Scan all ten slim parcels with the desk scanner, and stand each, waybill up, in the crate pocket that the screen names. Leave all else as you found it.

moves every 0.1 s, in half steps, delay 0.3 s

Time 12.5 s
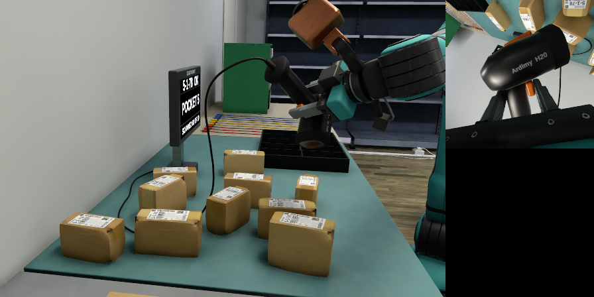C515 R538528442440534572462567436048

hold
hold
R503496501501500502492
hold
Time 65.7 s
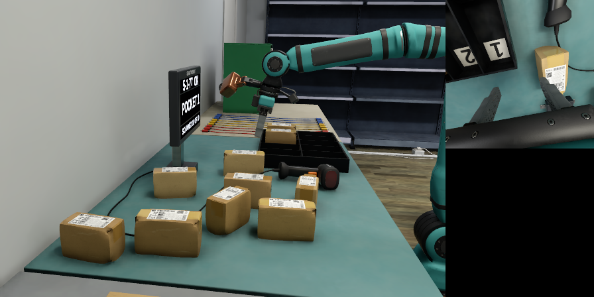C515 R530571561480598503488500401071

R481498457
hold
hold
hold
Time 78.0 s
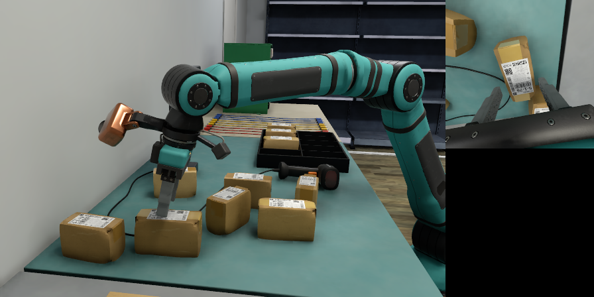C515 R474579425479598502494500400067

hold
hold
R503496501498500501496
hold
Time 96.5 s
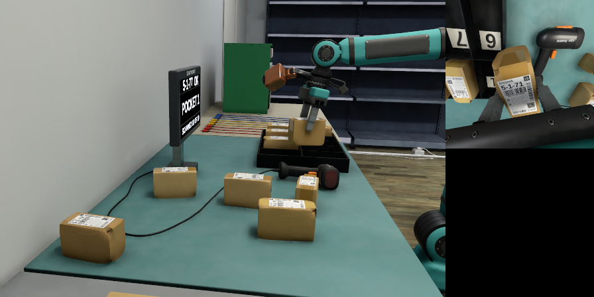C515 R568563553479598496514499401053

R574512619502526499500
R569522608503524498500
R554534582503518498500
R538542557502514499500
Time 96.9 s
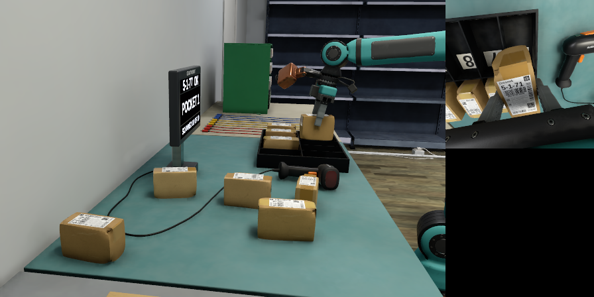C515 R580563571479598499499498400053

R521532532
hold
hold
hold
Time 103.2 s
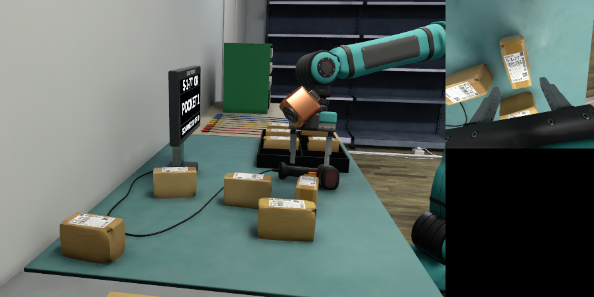C515 R555571479495598480597500474071

R503572505500500500496
R503574505
R503562505500500500496
R503548505
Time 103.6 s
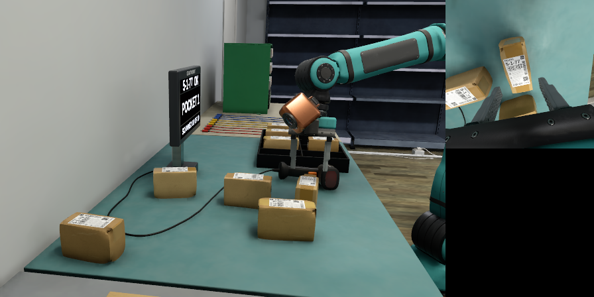C515 R555576479495598480597500474063

R502530503
hold
hold
R503498501501500502496
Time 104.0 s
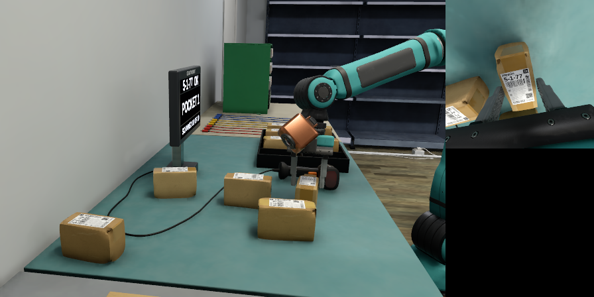C515 R555587480495598480597499474059

hold
R503496501500500500496
hold
R503498501500500500496
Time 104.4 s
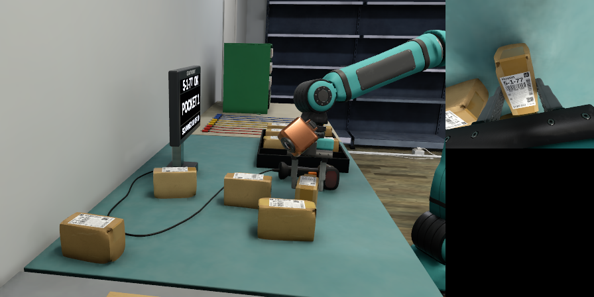C515 R555588480495598480597500474055

hold
R503498501500500500496
hold
R503498501500500500506
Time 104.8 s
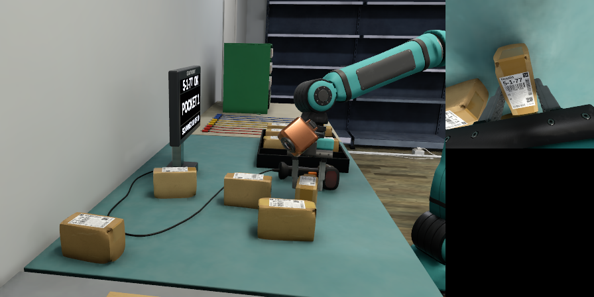C515 R556588480495598480597500474051

hold
hold
R503464501
R501428504500502500500
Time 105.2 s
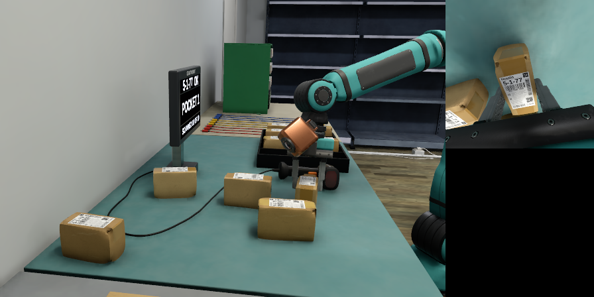C515 R556588480495598480597500474051

R501396523500510500500
R500386548500522500500
R498406583500538500500
R495432609500550500500
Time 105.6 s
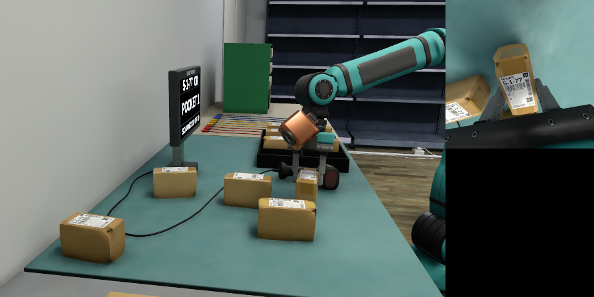C515 R555582480495598480597500474051

R495460630500558500500
R494482639501562502500
R494494643501564502500
R494498646503564501500
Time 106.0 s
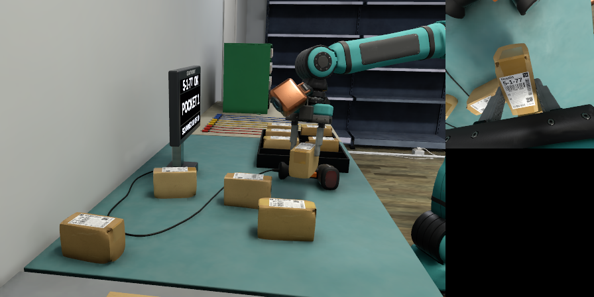C515 R555567494491598481589499454051

R494498646503564501500
R494498646503564501500
R495500645503566501500
R496500646503566501500
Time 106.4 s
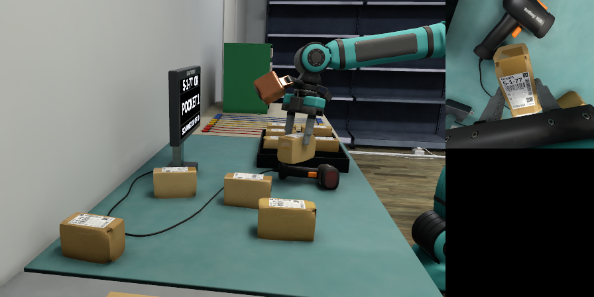C515 R553566514485598484570499428051

R496500646502566499500
R495498645502564499500
R495498638502562499500
R496498628503556501500
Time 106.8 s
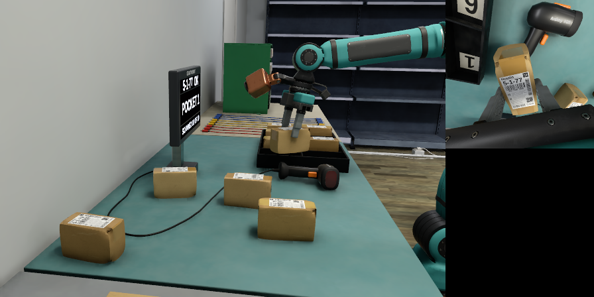C515 R552566541480598492534499406051

R498500609503548501500
R498500588503538501500
R500500555503524501500
hold
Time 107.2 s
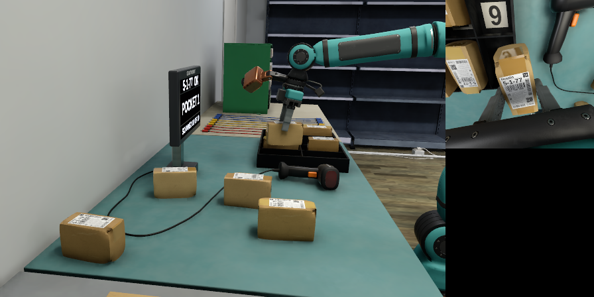C515 R551566563479598499500499400051

R501498509
hold
hold
hold
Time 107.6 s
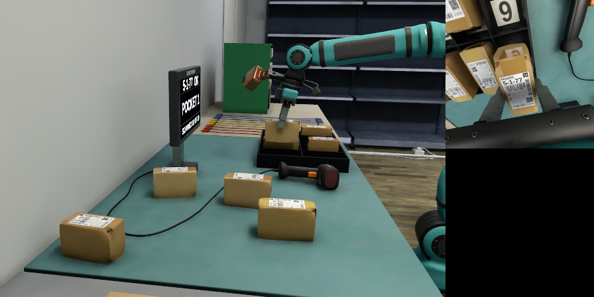C515 R550566572479598503486500401051

hold
hold
R501498497
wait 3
R503532498
R504566499
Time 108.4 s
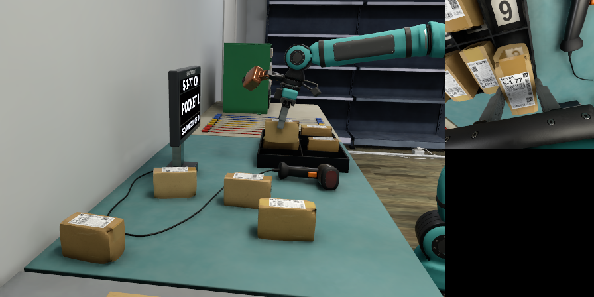C515 R550566572479598503486500401051

R506592498
R504594499
R506578498
R504560499
R504534499
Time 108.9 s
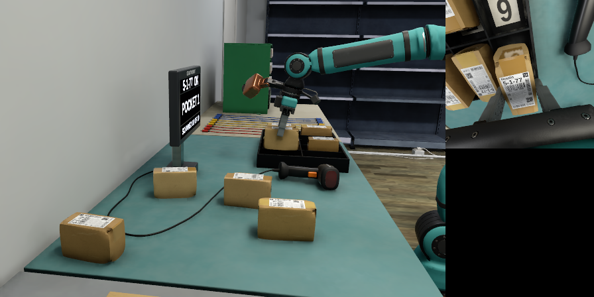C515 R550575572479598503486500401051

R502514499500500500510
R502502499500500500509
hold
hold
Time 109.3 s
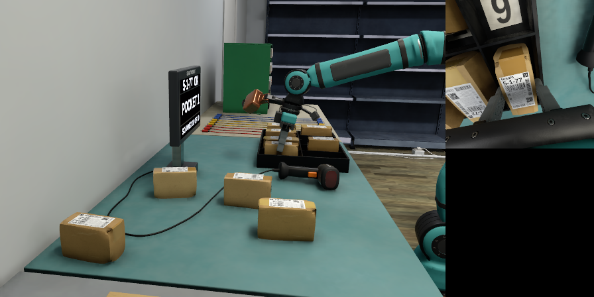C515 R551586572479598503486500401051

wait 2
R502458499
R499422491500500500511
R487404463
R475416430
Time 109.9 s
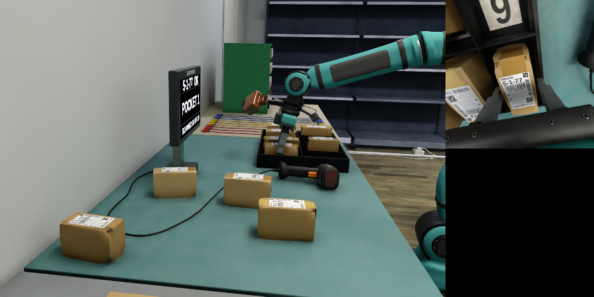C515 R551587572479598503486500401060

R462446400
R456470383
R452488373
R453496371
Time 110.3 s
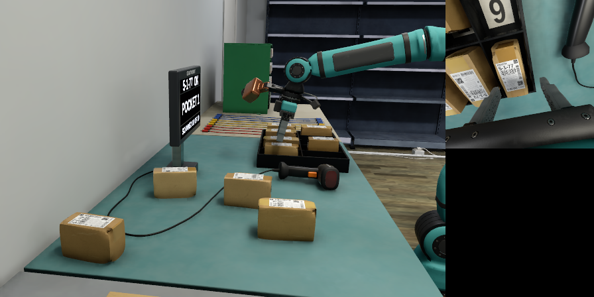C515 R549575567479598503486500401071

R451498369
R453498371
R453498371
R453498371
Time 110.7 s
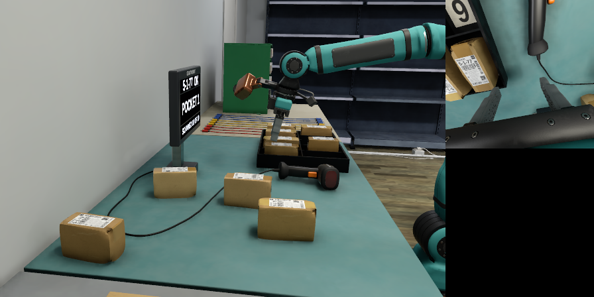C515 R541571547480598503486501401071

R453500371
R453498371
R453498371
R453498371
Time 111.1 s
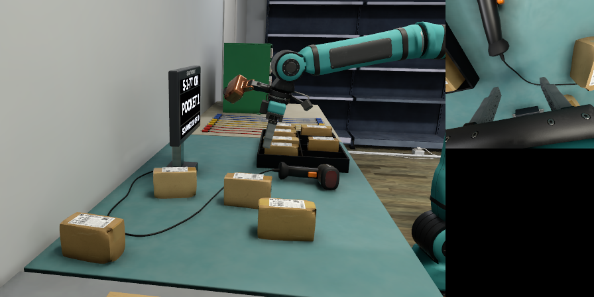C515 R533571526480598503486501401071

R455498378
R459498388
R467496407
R475498426
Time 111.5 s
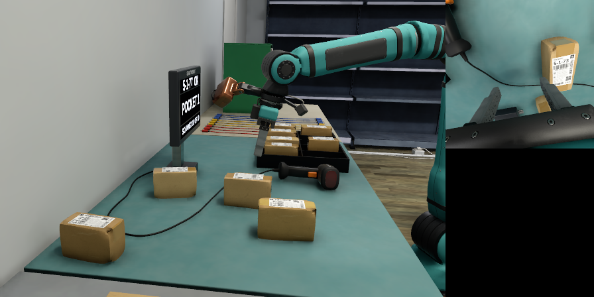C515 R525571504480598503486501401071

R483498453
hold
R500496493
hold
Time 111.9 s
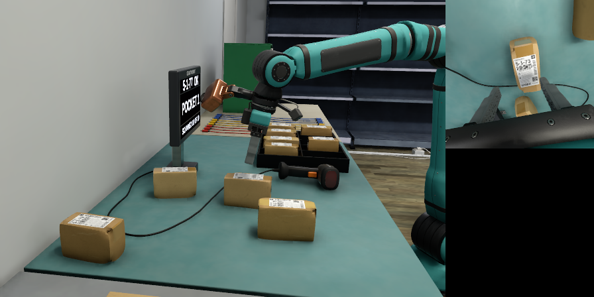C515 R519571488480598503486501401071

hold
hold
hold
hold
